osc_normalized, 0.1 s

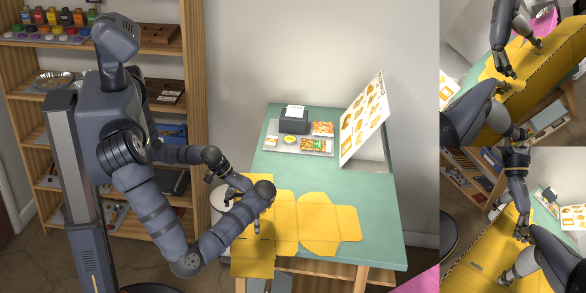R 460 -90 884, -1 -2 -100, 17 99 -2, 90, tips 15 -6 125, 21 99 126, 4 99 125, -12 99 122, -27 98 105. L 428 21 854, 4 -1 -100, -91 40 -4, 96, tips 15 8 123, 21 -106 124, 4 -108 125, -13 -106 122, -28 -103 103. Base. Camera 208 -1282 1951, 9 84 -54, 99 -12 -2

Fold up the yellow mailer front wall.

[0.006, 0.001, -0.006, 0.000, 0.000, 0.000, -0.88, 0.000, 0.000, 0.000, 0.000, 0.000, 0.000, 0.000, 0.000, 0.000, 0.000, 0.000, 0.000, 0.000, 0.000, 0.000, 0.000, 0.000, 0.000, 0.000, 0.000, 0.000, -0.99, 0.000, 0.000, 0.000, 0.000, 0.000, 0.000, -0.006, 0.008, 0.000, 0.000, 0.000, 0.000, 0.000, 0.000, 0.000, 0.000, 0.000, 0.000]
